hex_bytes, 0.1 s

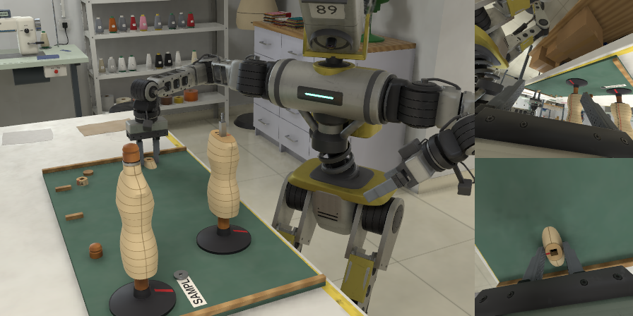R -259 589 1443, 0 100 0, -91 0 -42, 33. L 292 455 977, -62 67 41, -56 -1 -83, 105. Base. Camera 613, 0 38 93, 100 0 0

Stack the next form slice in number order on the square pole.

80380F7FF800800800BB18008008008008008000B6800800800
